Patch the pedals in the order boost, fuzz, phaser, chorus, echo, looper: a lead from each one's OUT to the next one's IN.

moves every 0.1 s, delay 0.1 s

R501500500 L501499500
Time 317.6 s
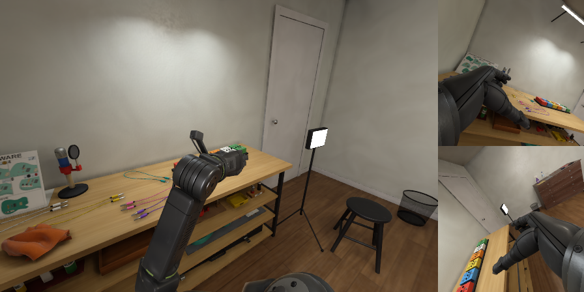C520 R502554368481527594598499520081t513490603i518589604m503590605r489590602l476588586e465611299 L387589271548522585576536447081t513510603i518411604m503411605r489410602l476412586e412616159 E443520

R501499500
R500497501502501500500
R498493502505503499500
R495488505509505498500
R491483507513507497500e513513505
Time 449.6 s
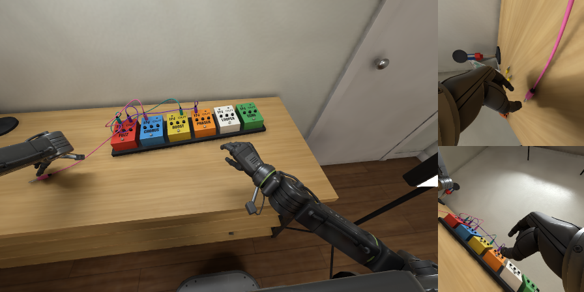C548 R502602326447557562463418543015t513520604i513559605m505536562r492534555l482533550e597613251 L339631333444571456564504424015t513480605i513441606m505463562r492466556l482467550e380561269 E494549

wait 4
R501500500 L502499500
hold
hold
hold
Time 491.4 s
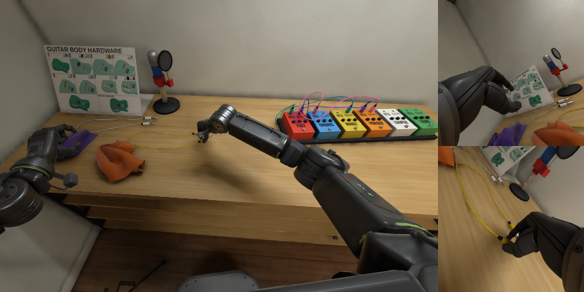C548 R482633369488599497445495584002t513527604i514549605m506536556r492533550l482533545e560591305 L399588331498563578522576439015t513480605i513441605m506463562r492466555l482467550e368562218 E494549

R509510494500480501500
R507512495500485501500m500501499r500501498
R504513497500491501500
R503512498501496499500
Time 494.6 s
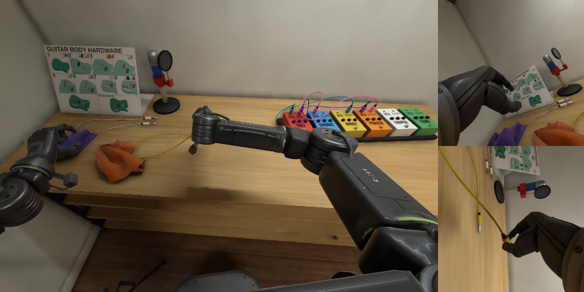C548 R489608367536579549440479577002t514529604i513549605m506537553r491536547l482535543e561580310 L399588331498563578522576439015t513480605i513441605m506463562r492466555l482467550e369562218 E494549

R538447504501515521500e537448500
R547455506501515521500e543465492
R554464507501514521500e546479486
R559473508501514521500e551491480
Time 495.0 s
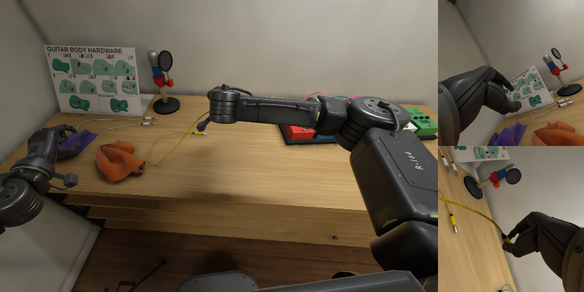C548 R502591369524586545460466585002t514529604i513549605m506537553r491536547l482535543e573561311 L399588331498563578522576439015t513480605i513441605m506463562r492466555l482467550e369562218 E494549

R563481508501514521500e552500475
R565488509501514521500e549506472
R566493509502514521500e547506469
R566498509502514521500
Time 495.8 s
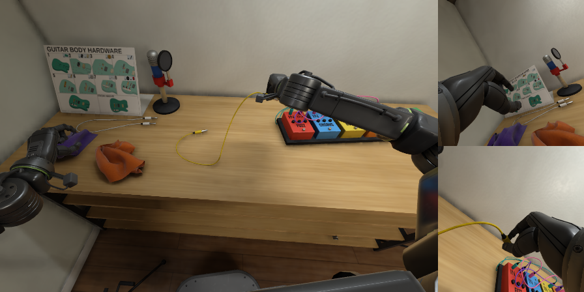C548 R542585375495589545509456589002t513529604i513549605m506537553r491536547l482535543e603562292 L399588331498563578522576439015t513480605i513441605m506463562r492466555l482467550e368562218 E494549

R564500514502515520500e523497472
R564500515502514521500
R563500517502514521500
R563500518502514521500
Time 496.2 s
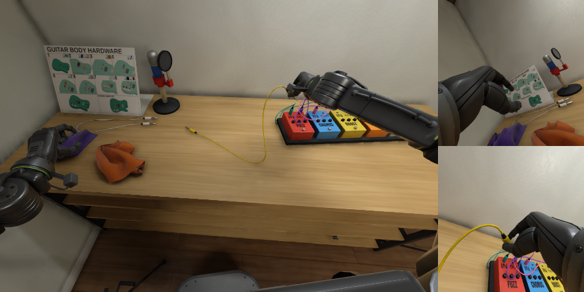C548 R563585380482586548534459585002t513529604i513549605m506537553r491536547l482535543e612561282 L399588331498563578522576439015t513480604i513441605m506463562r492466555l482467550e368562218 E494549

R562500520502514521500
R561500521502514521500
R560500522502514521500
R560501523502514521500
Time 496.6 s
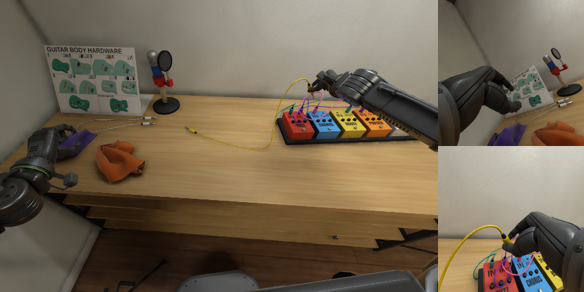C548 R583585387470579554556469577002t513529604i513549605m506537553r491536547l482535543e615562277 L399588331498563578522576439015t513480605i513441605m506463562r492466555l482467550e368562218 E494549

R559504524502515520500
R558509524502515521500
R556515524501515520500e489504516
R553527522501514520500
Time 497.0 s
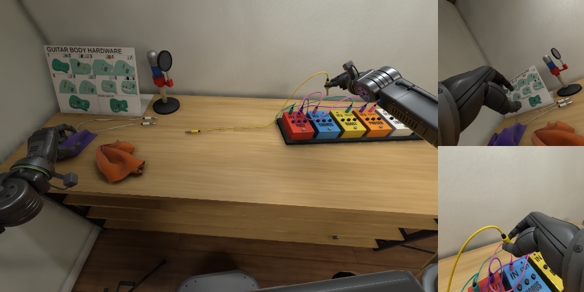C548 R602587396461569561573483566002t513529604i513549605m506537553r491536547l482535543e614563278 L399588331498563578522576439015t513480605i513441605m506463562r492466555l482467550e368562218 E494549

R547537520502513518500
R534544514502510514500
R521545509501507509500
R510537504500504505500
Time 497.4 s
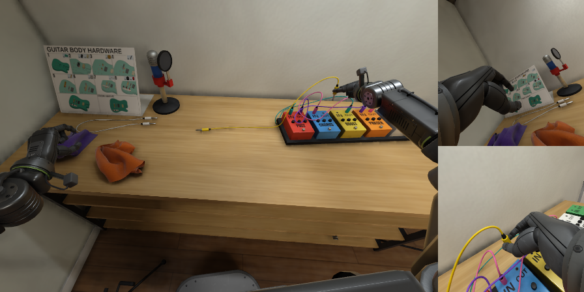C548 R617598402457560568583498555002t513529604i513549605m506537553r491536547l482535543e609566284 L399588331498563578522576439015t513480605i513441605m506463562r492466555l482467550e368562218 E494549

R503527501t502522491
R500516499
R499509499
hold
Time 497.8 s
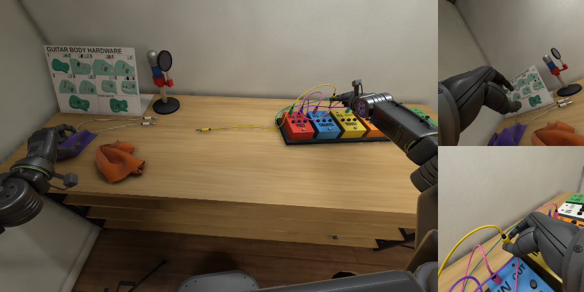C548 R619608403457559569585500553002t513529604i513549605m506537553r491536547l482535543e606571287 L399588331498563578522576439015t513480605i513441605m506463562r492466555l482467550e368562218 E494549

hold
hold
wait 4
R499498498
hold
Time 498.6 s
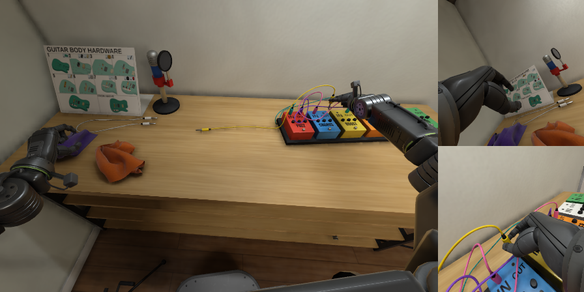C548 R619608403457559568585500553002t513529604i513549605m506537553r491536547l482535543e606571287 L399588331498563578522576439015t513480605i513441605m506463562r492466555l482467550e368562218 E494549

hold
hold
R495500501496500498500t502520492i504478490
R490501503491500497500t502518493i504481492
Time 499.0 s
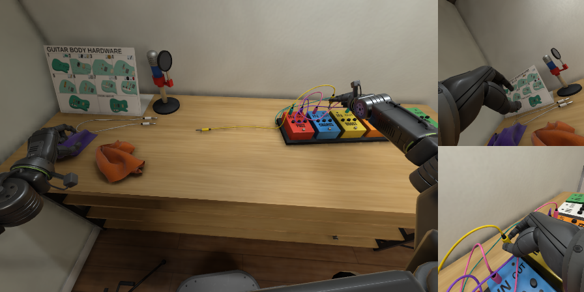C548 R619608403457559568585500553002t513529604i513549605m506537553r491536547l482535543e606571287 L399588331498563578522576439015t513480605i513441605m506463562r492466555l482467550e368562218 E494549

R485502506486500495500t501516494i503483493
R484502506483500494500t501514495i503484494
R485504505482500493500i503485494
R489506502483500494500t501513496
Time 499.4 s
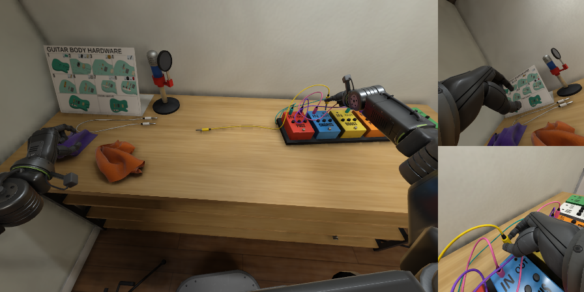C548 R614610405460571558585504553002t513529604i513549605m506537553r491536547l482535543e603570291 L399588331497563578522576439015t513480605i513441605m506463562r492466555l482467550e368562218 E494549

R494508499488500495500t501512496i502486495
R498509497493500497500t502512496
R501509496i501487495
R502507496
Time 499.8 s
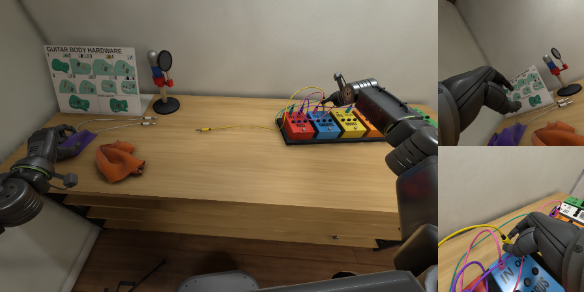C549 R613613404464580548585507552003t513528604i513549605m506537553r491536547l482535543e598569296 L399588331498563578522576439015t513480605i513441605m506463562r492466555l482467550e368562218 E494549

R501504496
R501501496i502488495
R501500496t501512496
R502499495
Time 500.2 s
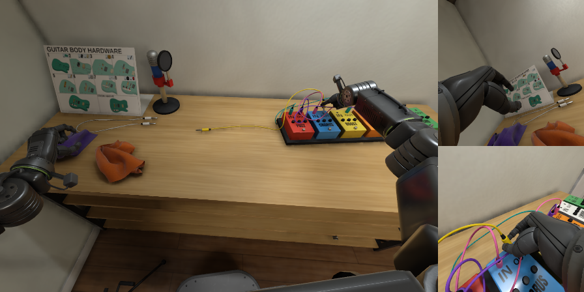C548 R613614404465580548585507552003t513528604i513549605m506537553r491536547l482535543e598569296 L399588331498563578522576439015t513480605i513441605m506463562r492466555l482467550e368562218 E494549

R503498494i502488496
R504498493
R504498493
R504499493
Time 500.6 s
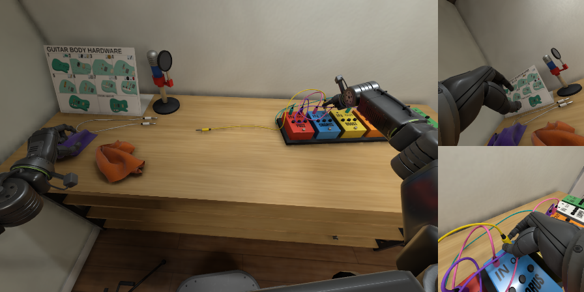C548 R614614402465580548585507552003t513528604i513549605m506537553r491536547l482535543e600569294 L399588331498563578522576439015t513480605i513441605m506463562r492466555l482467550e368562218 E494549

R504499493
R503499494
hold
R501499497
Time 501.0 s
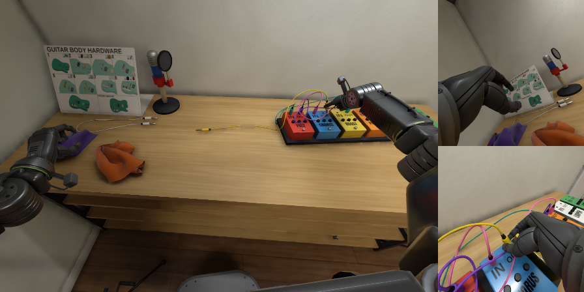C548 R615614400465580548585507552003t513528604i513549605m506537553r491536547l482535543e602569292 L399588331498563578522576439015t513480605i513441605m506463562r492466555l482467550e368562218 E494549

hold
hold
hold
R500496499
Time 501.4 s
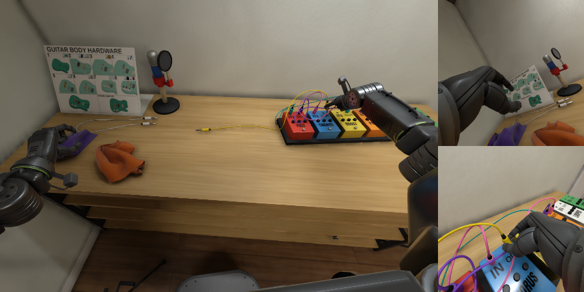C548 R615614400465580548585507552003t513528604i513549605m506537553r491536547l482535543e602569292 L399588331498563578522576439015t513480605i513441605m506463562r492466555l482467550e368562218 E494549

R499493500
R496491504502500500500
R493492508505500500500e496496506
R492495512507500500500e492500507
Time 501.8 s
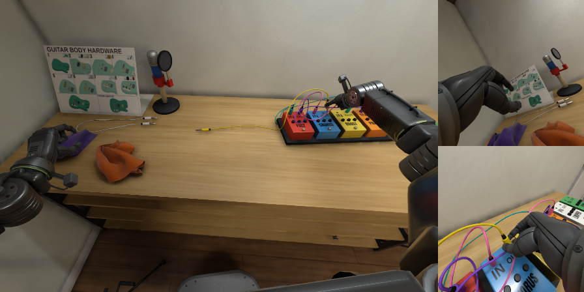C548 R615612401465580549585506552003t513528604i513549605m506537553r491536547l482535543e602568292 L399588331497563578522576439015t513480605i513441605m506463562r492466555l482467550e368562218 E494549

R492498511508500500500e493503506
R495503506e495505503
R498506501504500500500
R501507497
